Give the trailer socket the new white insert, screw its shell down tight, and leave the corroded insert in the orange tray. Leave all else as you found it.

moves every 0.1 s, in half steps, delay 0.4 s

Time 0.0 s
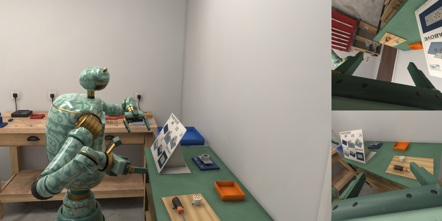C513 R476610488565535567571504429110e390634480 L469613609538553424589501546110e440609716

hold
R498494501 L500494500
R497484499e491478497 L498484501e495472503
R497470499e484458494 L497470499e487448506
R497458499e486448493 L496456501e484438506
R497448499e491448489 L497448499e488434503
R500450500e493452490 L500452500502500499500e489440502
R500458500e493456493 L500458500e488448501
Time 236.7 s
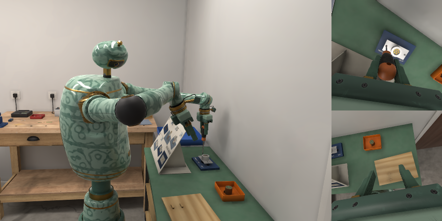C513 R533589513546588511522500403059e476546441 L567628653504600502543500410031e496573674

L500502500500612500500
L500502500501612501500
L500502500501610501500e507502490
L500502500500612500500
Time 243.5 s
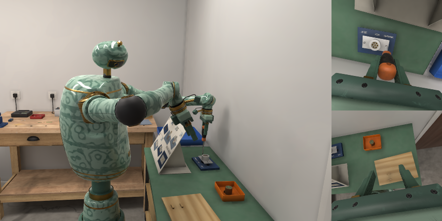C513 R533589513546588511522500403059e476546441 L567628654495600500495500600031e500580666

L499492499500456500500
L497496500500410500500
L499498501501392499500
L501498501501388499500
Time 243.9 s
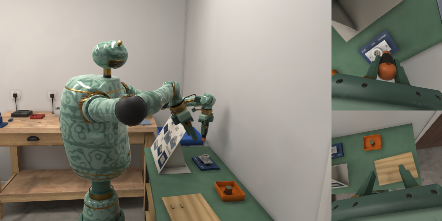C513 R533588513546588511522500403059e476546441 L567628654496600503561500580031e500581665

L500498500499390499500
L499496499499390499500
L499498499500390500500
L499498501500390500500
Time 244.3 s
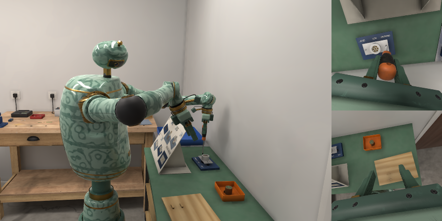C513 R533589513546588511522500403059e476546441 L567627654496600501520500598031e500579666

L499498501500388500500
L497498500500388500500
L497498500500390500500
L499498499500390500500
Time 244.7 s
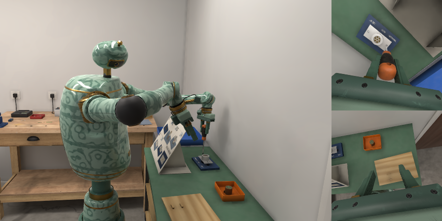C513 R533589513546588511522500403059e476546441 L567627653497600497431500573031e499577668

L499500499500388500500
L499498501499388499500
L499498501499390499500
L499498499500388500500
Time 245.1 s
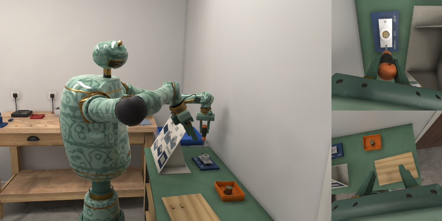C513 R533589513546588511522500403059e476546441 L567627654500600496400500496031e497576671

L499498499500388500500
L499498499500390500500e499480504
L500498500500390500500
L500496500501388499500
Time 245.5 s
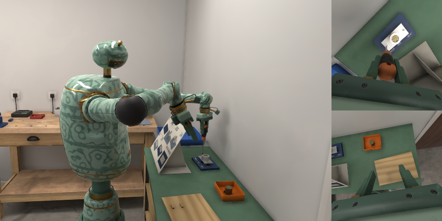C513 R533589513546588511522500403059e476546441 L567627654504600497438500422031e496574673

L499498499500388497500
L499500499499396499500
L499504499500436500500
L500510500500478500500
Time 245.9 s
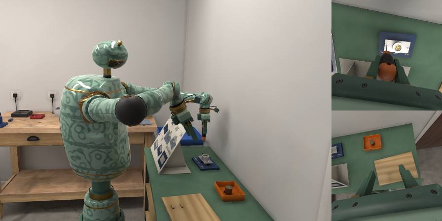C513 R533589513546588511522500403059e476546441 L567627653504600500508500400031e497570674

hold
L497502500
hold
hold
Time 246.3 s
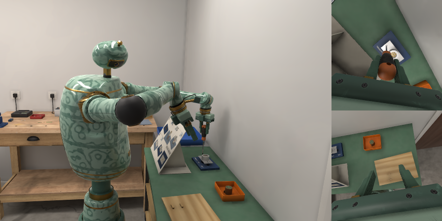C513 R533589513546588511522500403059e476546441 L567628653503600503578500437031e498568673

L499502501500548500500
L499502501501596501500
L499502501501612501500
L500502503501612501500
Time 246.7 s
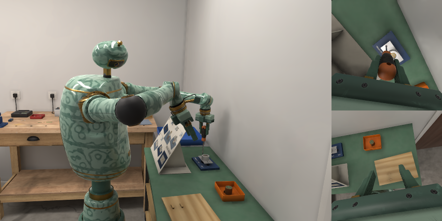C513 R533589513546588511522500403059e476546441 L567629653503600503579500438031e498569673

L500502503501612501500
L499502501501614501500
L500502500501612501500
L500504500501614501500
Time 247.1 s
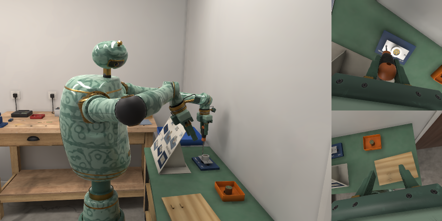C513 R533589513546588511522500403059e476546441 L567629653505600501533500406031e496571674

L499504501501616501500
L499504501500610500500
L499504501500584500500
L500504500503556500500
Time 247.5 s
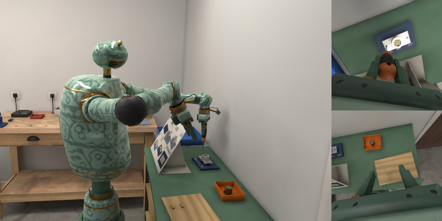C513 R533589513546588511522500403059e476546441 L567629653504600497452499413031e496574674

L500504500503544500500
L500504500500542500500
L500500500500494500500
hold
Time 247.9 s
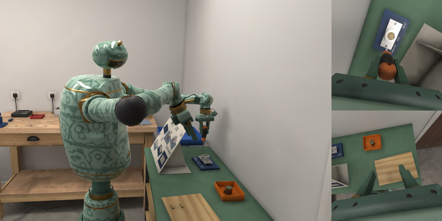C513 R533589513547588511522500403059e476546441 L567629654501600495405500469032e497576672

hold
hold
hold
L500490500
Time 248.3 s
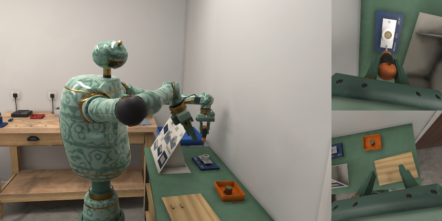C513 R533589513546588511522500403059e476546441 L567629654500600495401500484032e497576671

L500480500500498500500
L500470497500490500500
L498464493500478500500
L501470487501454501500
L503482479501432501500
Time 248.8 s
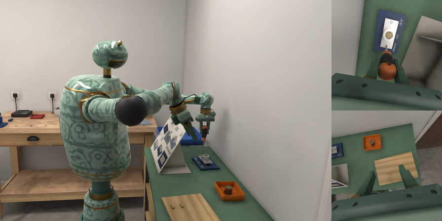C513 R533589513546588511522500403059e476546441 L567628654501600495402500481031e497576671

L506488473501414501500
L505494470503404503500
L505496467501400501500
L505498467501400501500
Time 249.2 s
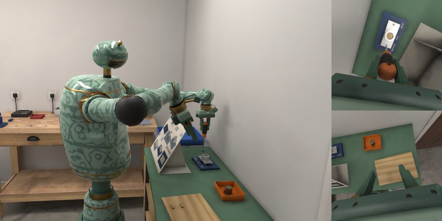C513 R533588513547588511522500403059e476546441 L568622652501600496408499462031e498572671

L504498469500400500500
L505496470501400499500
L505498470503400497500
L504496469503400497500
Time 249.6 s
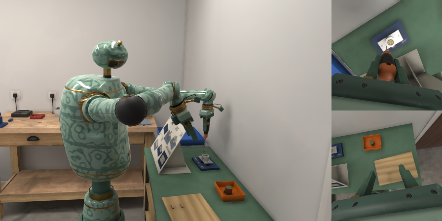C513 R533589513546588511522500403059e476546441 L569620645501600499454499411031e501569668

L504496469503400497500
L507496468501400496500
L504498471501406496500
L503498473501414496500
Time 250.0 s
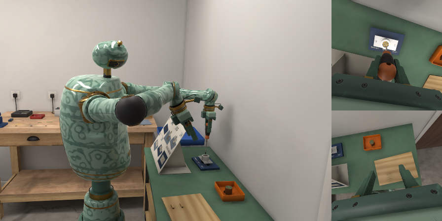C513 R533589513546588511522500403059e476546441 L571620638501600501529501404031e504566664

L503498481501434496500
L502498489500458497500
L500498494499480499500
hold
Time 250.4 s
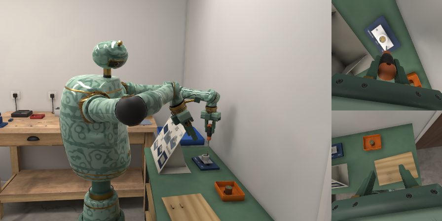C513 R533589513546588511522500403059e476546441 L572620632501600504587501450031e506562659

hold
hold
L499506499500490500500
L499516499500480500500
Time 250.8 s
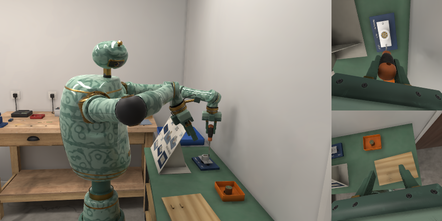C513 R533589513546588511522500403059e476546441 L573620628501600504599500484031e508561657

L500524497500476500500
L500526497501476499500
L499520499501484499500
L497510500500494500500
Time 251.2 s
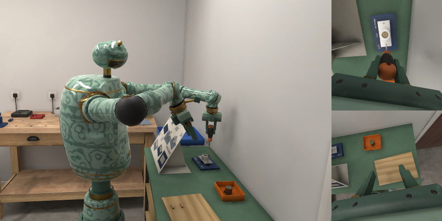C513 R533589513546588511522500403059e476546441 L573621628501600504599500489031e508561657

L497504500
hold
hold
hold
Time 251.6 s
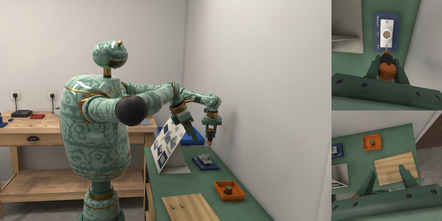C513 R533589513546588511522500403059e476546441 L573626628500600505600500503031e508563655

L500500500
L500502500499498499500
L499504499
L497502500500506500500
L499502501500540503500
L500502500500576503500
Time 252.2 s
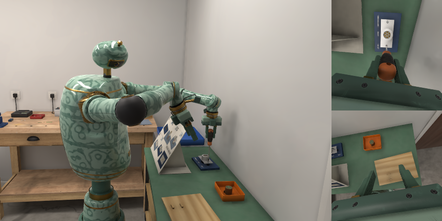C513 R533589513546588511522500403059e476546441 L573627628500600505600500503031e508564655

L499500499499590501500
L497500500499592501500e494506513
L497500500499592501500
L499500499500592503500
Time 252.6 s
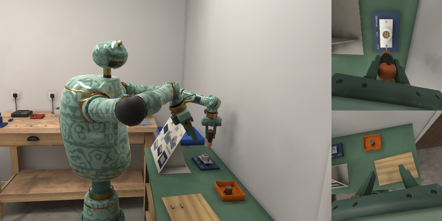C513 R533589513546588511522500403059e476546441 L573628628500600505600500491031e508565656

L499500499500592503500
L499500501499592501500
L499500501497594503500
L499500499500592503500
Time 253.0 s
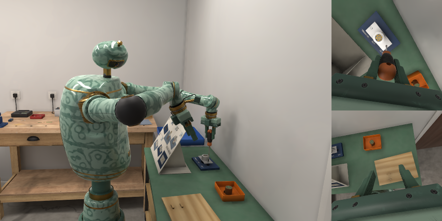C513 R533589513546588511522500403059e476546441 L572628628504600503570500429031e507567658

L499500499500592503500
L499502499500594503500
L497502500500592503500
L497502500499586501500
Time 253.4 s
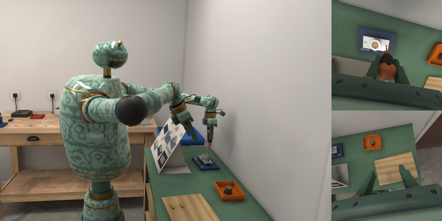C513 R533589513546588511522500403059e476546441 L573628629505600501515500401031e506570659

L497502500499554501500
hold
hold
hold
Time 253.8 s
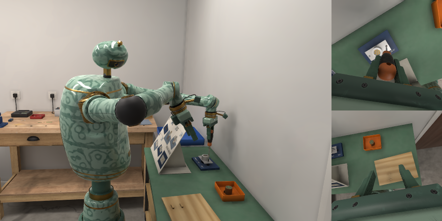C513 R533589513546588511522500403059e476546441 L573628629504600498439500420031e506573659

L499502499500548503500
L499504499500598503500
L500504500500612503500
L499504499500614503500
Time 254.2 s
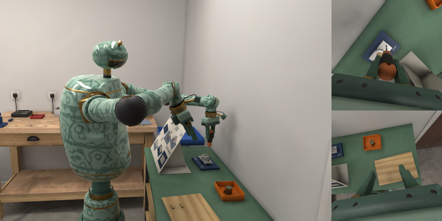C513 R533589513546588511522500403059e476546441 L573628629503600497422501437031e505574659

L497504500501614501500e505504488
L499504501499614501500
L500504500500614503500
L499502499501614501500
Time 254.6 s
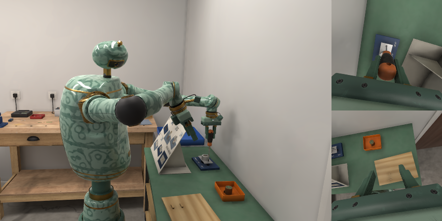C513 R533589513546588511522500403059e476546441 L573628629501600496402500480031e506575657

L499502499500614500500
L500502500499614501500
L500502500499614501500
L499502499500614500500
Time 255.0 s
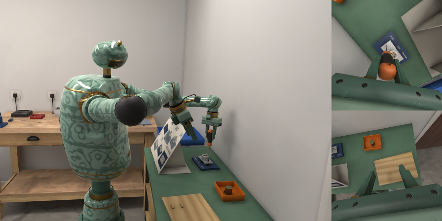C513 R533589513547588511522500403059e476546441 L573628629497600497422500562031e507576653

L499500499500616500500
L499498499499606501500
L499494499499566501500
L499490499500514500500
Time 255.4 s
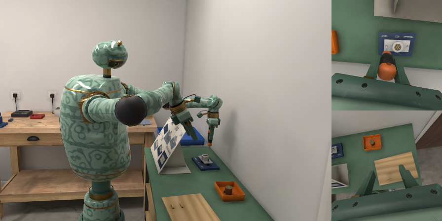C513 R533589513546588511522500403059e476546441 L573628629496600501508500600031e508578651

L499490499499456499500
L500494500499410499500
L500498503500392500500
L500498503500390500500e502482507
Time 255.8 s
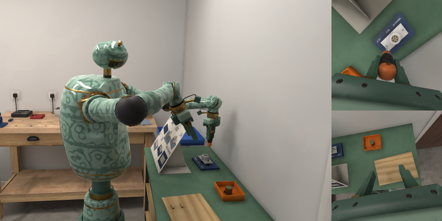C513 R533589513546588511522500403059e476546441 L573628629497600504570499571031e507581650

L500498500500390497500
L499498499500388497500
L497498500500390500500
L499498501500390500500
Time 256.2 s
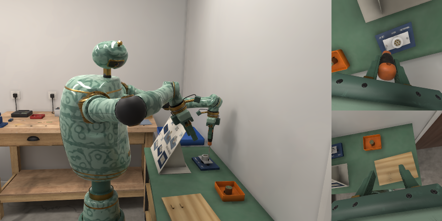C513 R533589513546588511522500403059e476546441 L573627629496600501525500597031e508578651

L499498501499388499500
L499498501499388499500
L499498501500388500500
L499498499500390500500
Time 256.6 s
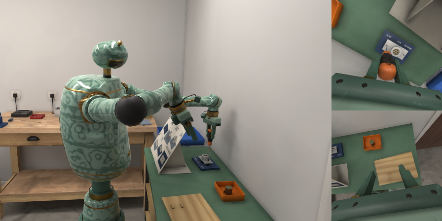C513 R533589513546588511522500403059e476546441 L573627629497600498444500583031e507576653

L499498499501388499500
L497498500500390500500
L497498500499390499500
L497500500499388499500e498482511
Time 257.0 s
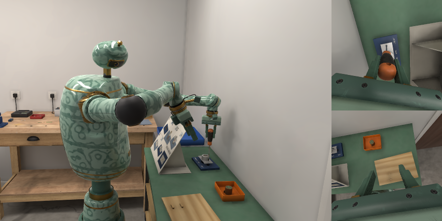C513 R533589513546588511522500403059e476546441 L573627629499600496401500511031e506574656

L499498501499388499500
L500496500499388499500
L499498499501390499500
L499498499501390499500
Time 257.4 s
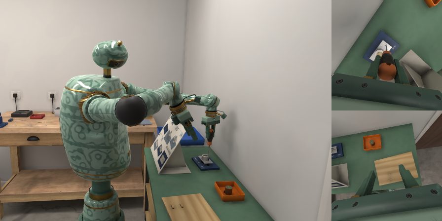C513 R533589513546588511522500403059e476546441 L573627628503600497426500432031e506572659

L499498499499388499500
L499500499499396499500
L500506500499436499500
L500510500
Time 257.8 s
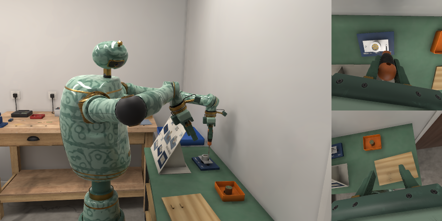C513 R533589513546588511522500403059e476546441 L572627628504600500503500400031e506569659

L499508501500496500500
hold
hold
L499502501
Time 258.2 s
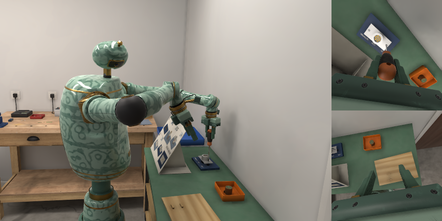C513 R533589513546588511522500403059e476546441 L572627628503600502565500424031e507566658

L499496501
L499494501501502499500
L499496501
L499504501
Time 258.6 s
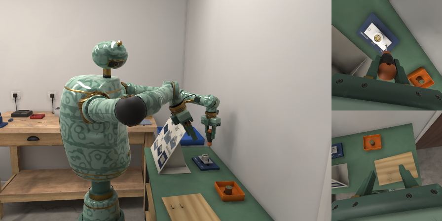C513 R533589513547588511522500403059e476546441 L573627628503600502568500427031e507566658

L499510501
hold
hold
L497502500501546501500
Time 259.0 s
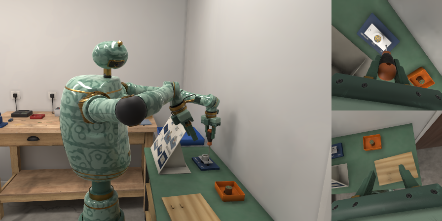C513 R533589513546588511522500403059e476546441 L573627628504600503568500427031e507566658

L497502500501594501500
L499502501500610503500
L499502501500612503500
L499504501500612503500
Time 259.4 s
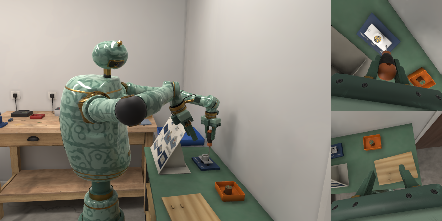C513 R533589513546588511522500403059e476546441 L572628628504600503568500426031e507567658

L497504500501614501500e501510499
L497504500501614501500
L499504501500612503500
L500504500502612504500
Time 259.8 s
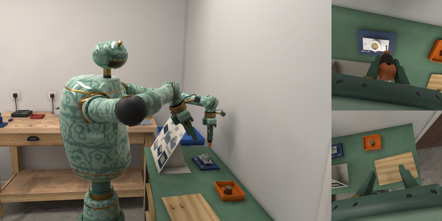C513 R533589513546588511522500403059e476546441 L572628629505600500497500400031e505570660

L499504499503614503500
L497504500501614501500
L499502501500612503500
L499502501500612503500
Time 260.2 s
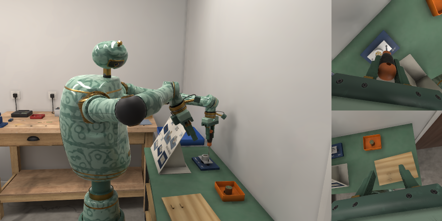C513 R533589513547588511522500403059e476546441 L572628629504600496423500437031e505573660

L497502500501612501500
L497502500501612501500
L497502500500614503500
L499502501500612503500
